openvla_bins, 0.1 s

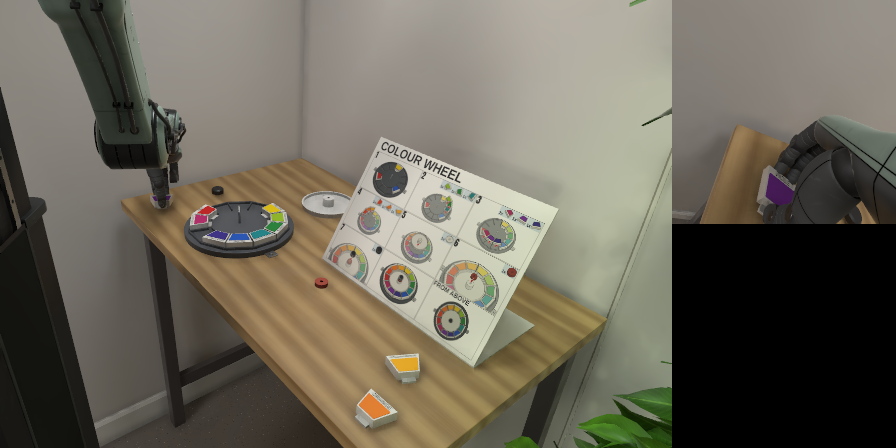R -453 -73 1316, -6 88 48, -33 -47 82, 35, tips 20 28 148, 30 82 150, 8 81 150, -14 48 75. Base. Camera 615, 5 -88 -47

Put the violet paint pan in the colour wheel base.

128 123 126 128 128 128 44 128 128 128 128 128 128 128 128 128 128 128 128 128 128 128
